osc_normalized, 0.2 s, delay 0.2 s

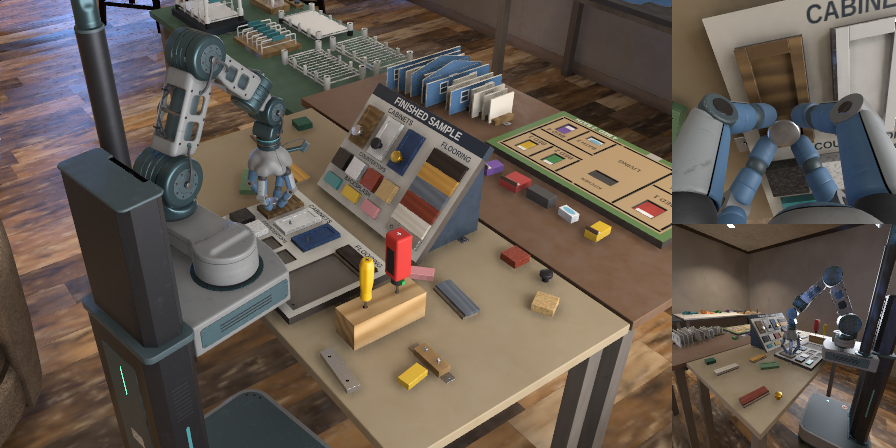R 366 213 54, 0 0 -100, -91 -41 0, 27, tips 0 -23 157, 23 0 157, 0 23 158, -23 0 157. Base. Camera -657 -1077 1137, 57 59 -58, 71 -70 -1

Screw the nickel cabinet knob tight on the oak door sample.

[0.002, 0.001, 0.001, 0.000, -0.002, 0.714, 0.60, 0.000, -0.007, 0.001, 0.009, 0.000, 0.001, 0.000, 0.009, 0.001, 0.000, 0.000, 0.000, 0.000, 0.000, 0.000]
